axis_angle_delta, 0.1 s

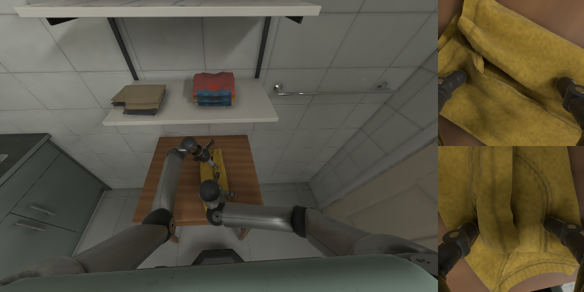R 415 0 801, 28 -7 -96, -21 -98 1, 67, tips 0 -44 145, 23 100 131, 0 41 146, -23 100 132. L 642 14 799, 25 -41 -87, -86 -52 -1, 91, tips 0 56 145, 23 -103 129, 0 -53 147, -23 -103 129. Base. Head -3 49. Camera 132 -4 1507, 66 -3 -75, -5 -100 0

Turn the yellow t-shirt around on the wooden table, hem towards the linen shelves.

right position: -0.1 0.3 -0.1; rotation: 0.00 0.03 -1.00 3.0; gripper: 5.0; thumb: 0.0 0.7 0.0; index: 0.0 -0.6 0.5; middle: 0.0 -0.8 0.0; ring: 0.0 -0.6 0.5
left position: 0.1 -0.9 -0.1; rotation: 0.01 0.18 -0.98 3.3; gripper: 9.0; thumb: 0.0 -0.1 0.0; index: 0.0 0.0 0.0; middle: 0.0 0.1 0.0; ring: 0.0 0.0 0.0
base: 0.0 0.0 0.0
